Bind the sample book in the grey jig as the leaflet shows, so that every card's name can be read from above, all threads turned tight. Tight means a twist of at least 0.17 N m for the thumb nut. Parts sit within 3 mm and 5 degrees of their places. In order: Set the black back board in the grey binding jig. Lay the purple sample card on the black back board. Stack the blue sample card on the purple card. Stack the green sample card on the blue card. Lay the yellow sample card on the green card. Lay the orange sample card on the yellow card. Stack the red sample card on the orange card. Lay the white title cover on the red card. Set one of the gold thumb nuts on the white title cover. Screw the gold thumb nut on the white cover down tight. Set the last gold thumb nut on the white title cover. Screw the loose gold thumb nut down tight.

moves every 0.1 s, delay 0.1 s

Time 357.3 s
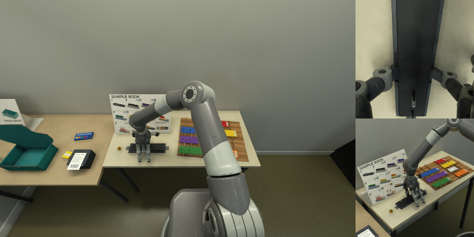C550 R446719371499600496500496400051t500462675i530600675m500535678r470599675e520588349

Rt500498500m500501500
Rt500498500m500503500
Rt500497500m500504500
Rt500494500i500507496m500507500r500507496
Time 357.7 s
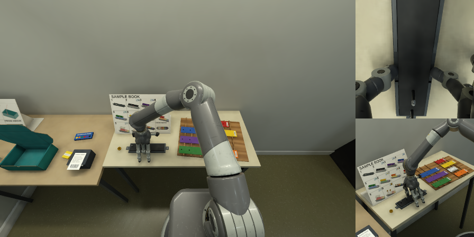C550 R446719371499600496500496400055t500459676i530600675m500538678r470599675e520588349

Rt500494500i500514491m500505500r500514491
Rt500497500i500519487r500519487
hold
Ri500511491r500511491
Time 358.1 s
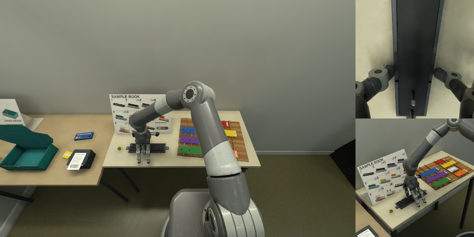C550 R446719371499600496500496400065t500454676i530615665m500543678r470615665e520588349

R500496500i500507494r500507494
R500490500
R501483500
R501477499
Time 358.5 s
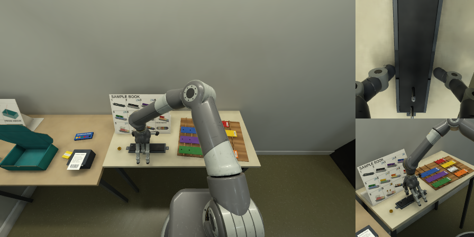C550 R446716371499600496500496400065t500454676i530624658m500543678r470623658e520586348

R500476500i500501499r500501499
R500481500
R500489500
hold
